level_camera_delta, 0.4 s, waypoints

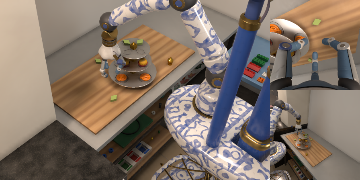R -71 1042 1164, 0 100 0, -100 0 1, 46, tips 0 -30 147, 27 15 147, -27 16 147. Base. Camera 1188, 3 71 71, 100 -4 0

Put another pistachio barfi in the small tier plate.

R512585450499516500501t500500500i500500500m500500500 B500500500
